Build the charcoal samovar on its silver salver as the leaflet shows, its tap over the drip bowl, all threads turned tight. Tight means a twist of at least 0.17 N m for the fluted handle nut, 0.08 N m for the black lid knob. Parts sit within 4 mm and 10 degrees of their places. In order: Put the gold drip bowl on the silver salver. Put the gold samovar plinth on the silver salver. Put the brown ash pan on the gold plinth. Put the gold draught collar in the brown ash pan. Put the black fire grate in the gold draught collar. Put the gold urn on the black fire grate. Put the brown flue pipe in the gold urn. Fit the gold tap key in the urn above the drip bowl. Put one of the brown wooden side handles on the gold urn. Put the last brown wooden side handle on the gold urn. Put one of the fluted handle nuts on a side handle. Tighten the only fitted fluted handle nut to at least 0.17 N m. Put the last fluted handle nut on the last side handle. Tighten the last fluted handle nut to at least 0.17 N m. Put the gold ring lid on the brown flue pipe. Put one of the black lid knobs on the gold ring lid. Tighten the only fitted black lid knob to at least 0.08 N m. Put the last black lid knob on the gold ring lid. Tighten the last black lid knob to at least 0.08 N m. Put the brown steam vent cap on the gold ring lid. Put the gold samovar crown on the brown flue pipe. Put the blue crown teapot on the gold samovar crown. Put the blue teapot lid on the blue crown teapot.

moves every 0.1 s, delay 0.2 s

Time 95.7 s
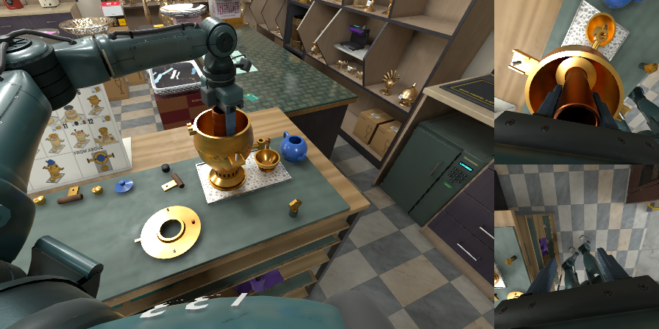C544 R597565271500600500554500416072e630522205 L485591371500600501560501420051e424537328 E523544

hold
L500501500500501500515
hold
hold
hold
L500493500
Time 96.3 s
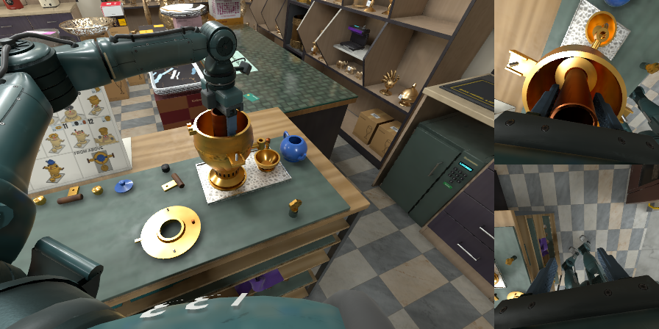C544 R597565271500600500554500416072e630522205 L485592371500600501560501420066e424538329 E523544

L500479500e500490499
L500468500e502483499
L500464499
L500461499500499500500
L500459500
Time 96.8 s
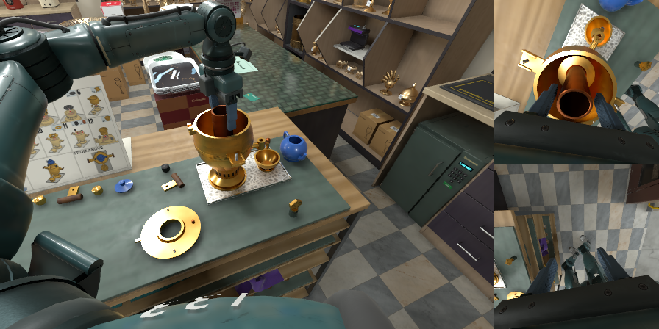C544 R597565271500600500554500416072e630522205 L485582371500600501560501420066e424534328 E523544

L508468494500501500500
L523486483500503500500
L534503475500504500500
L539515472499504500500e518500505
L540520470499505500500
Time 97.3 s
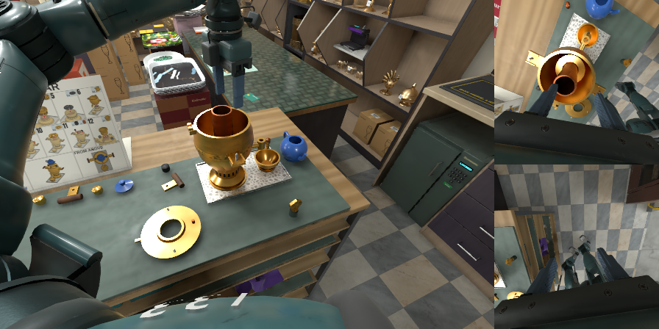C544 R597564271500600500554500416072e630522205 L492567366500600501558501418066e428527329 E523544

L540521470500505500500
L540522470500505500500
L540522470500505500500
L538524471500505499500e528505503
L535528473500504499500e528507502
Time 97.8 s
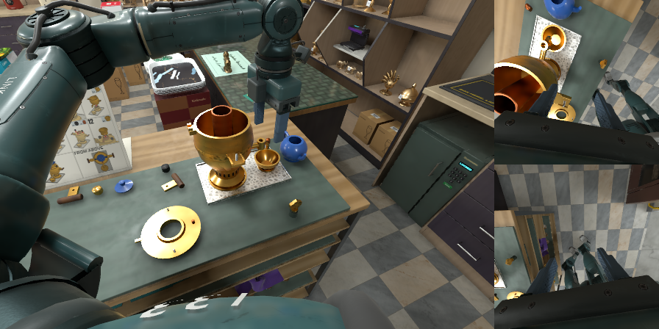C544 R597565271500600500554500416072e630522205 L514578350499600500550501413066e440530332 E523544

L529532477500504500500
L524538481499503500500
L518541487499502499500
L512543492500502499500
L506541495
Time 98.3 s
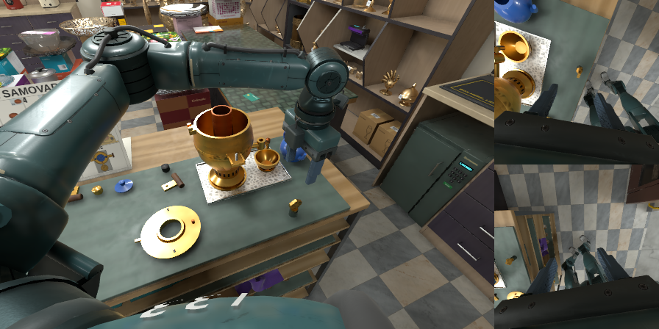C544 R597565271500600500554500416072e630522205 L531596337500600500544500410066e455536333 E523544

L502535498
L500524500
L500510500e501501500
hold
L500499500
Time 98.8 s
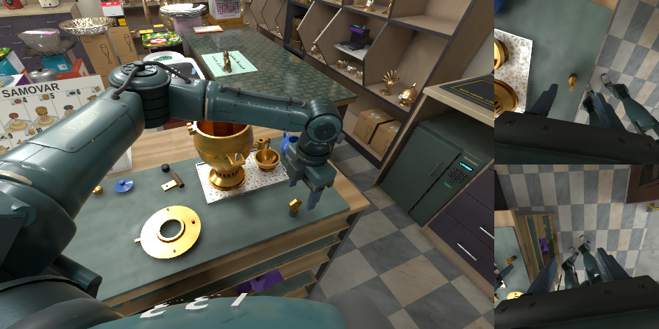C544 R597565271500600500554500416072e630522205 L533614335500600500543500410066e459547333 E523544

L500500500
L498506502500502500462
L496515505500505500500
L496521505500505500500
L497524502
